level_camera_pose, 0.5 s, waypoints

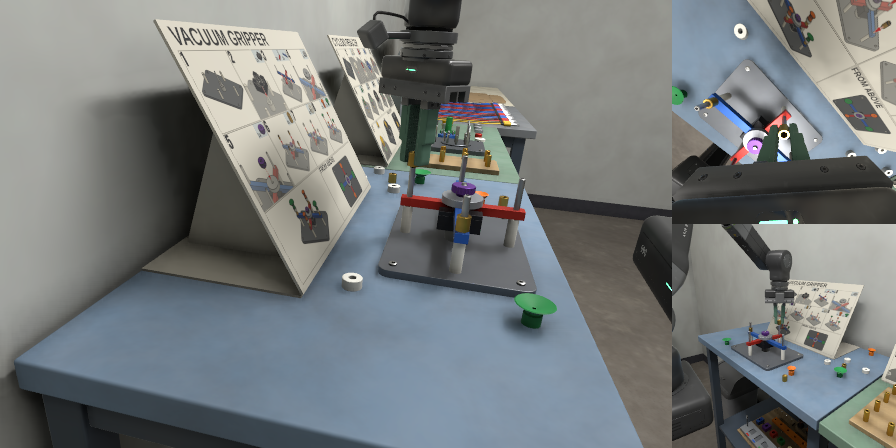R 112 136 619, 0 100 0, -63 0 78, 15. Camera 257, 2 36 93, 100 -5 0
R528534405500600500437500578015

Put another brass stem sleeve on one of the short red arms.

R528540405500600500437500578008
